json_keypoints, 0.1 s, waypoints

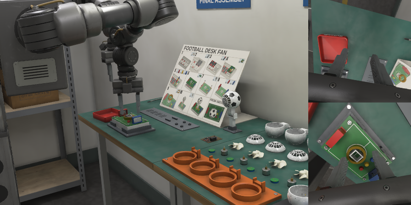R 380 24 71, 0 0 -100, 93 -37 0, 51. L 411 281 152, 0 0 -100, 99 14 0, 46. Base. Camera -32 -1339 469, 34 91 -25, 93 -37 -6
{"right": {"points": [379.8, 24.4, 190.8, 347.4, 37.5, 70.6, 412.9, 11.1, 70.9]}, "left": {"points": [410.7, 281.4, 271.6, 443.5, 285.6, 151.6, 377.9, 276.0, 151.6]}, "base": [0.0, 0.0, 0.000]}

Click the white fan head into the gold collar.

{"right": {"points": [448.4, -27.1, 224.0, 408.8, -0.8, 103.9, 488.5, -53.7, 104.2]}, "left": {"points": [411.2, 280.4, 271.7, 443.6, 285.2, 151.6, 378.1, 275.2, 151.8]}, "base": [0.0, 0.0, 0.001]}
